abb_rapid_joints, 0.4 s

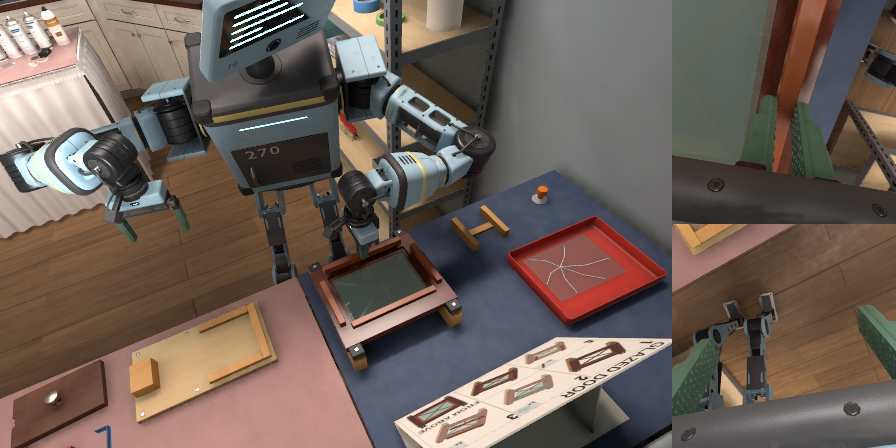R joints 126 68 -79 130 108 -104 64, 358 -297 278, 1 0 -100, 0 -100 0, 110. L joints 94 41 -78 123 77 -96 2, 396 153 101, 0 -1 -100, -97 -23 0, 13. Torso joints 432. Base. Camera 1036 62 904, -68 4 -73, 18 98 -11
T_ROB_R: MoveAbsJ [126.1,68.5,-79.3,129.8,107.7,-103.6,63.9], vmax, fine, tool0;
T_ROB_R: g_MoveTo 110.0;
T_ROB_L: MoveAbsJ [93.6,41.5,-78.0,123.2,76.6,-96.2,2.4], vmax, fine, tool0;
T_ROB_L: g_MoveTo 13.2;
Set_torso [432.3];
Set_base [0.0,0.0,0.0];

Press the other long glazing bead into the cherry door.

T_ROB_L: MoveAbsJ [93.6,41.8,-77.2,119.6,76.5,-94.7,-1.5], vmax, fine, tool0;
T_ROB_L: g_MoveTo 0.2;
